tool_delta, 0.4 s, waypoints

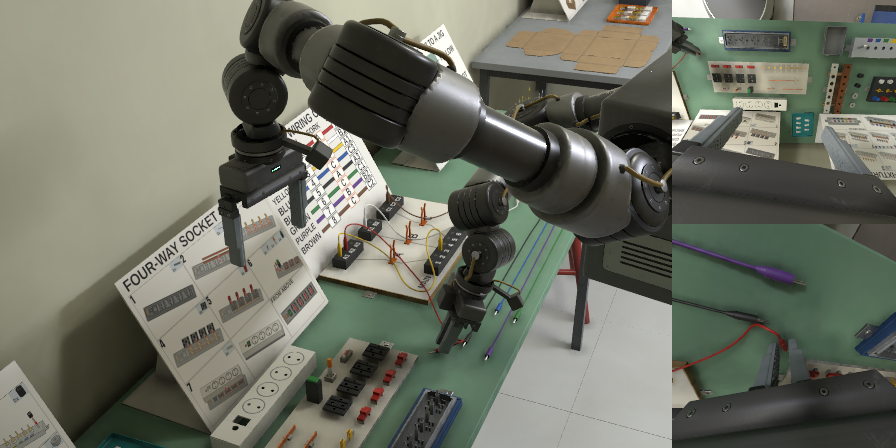R 153 974 1268, -36 93 -2, 6 0 -100, 15. L -116 569 984, 0 100 0, -62 0 -78, 110. Base. Camera 998, -2 49 87, 100 5 0

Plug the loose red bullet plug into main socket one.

R500500499500500500485 L500500500 B500500500
